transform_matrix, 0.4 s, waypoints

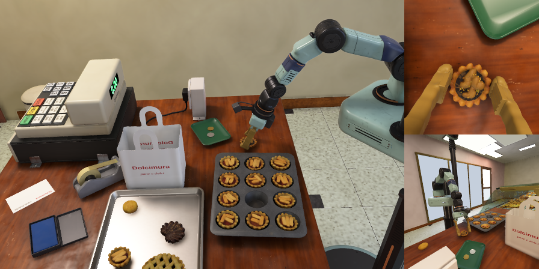R 360 292 26, 30 20 -93, 56 -83 0, 50. Camera -350 971 795, 65 -45 -60, -61 -79 -6
matrix: 0.774 0.559 0.297 0.360 0.522 -0.829 0.200 0.292 0.358 0.000 -0.934 0.026; gripper: 0.050

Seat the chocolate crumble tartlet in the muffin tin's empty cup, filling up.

matrix: 0.751 0.594 0.288 0.357 0.555 -0.804 0.212 0.294 0.358 0.000 -0.934 0.050; gripper: 0.049
